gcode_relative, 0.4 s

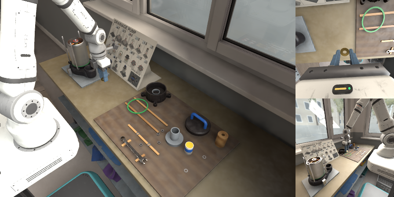R 440 128 170, 1 0 -100, -2 -100 0, 29. Base. Camera 45 -650 809, 49 55 -68, 74 -67 -1

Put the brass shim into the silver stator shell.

G91 G1 X14.3 Y108.0 Z32.5 A0.0 B0.1 C0.3 S25.7
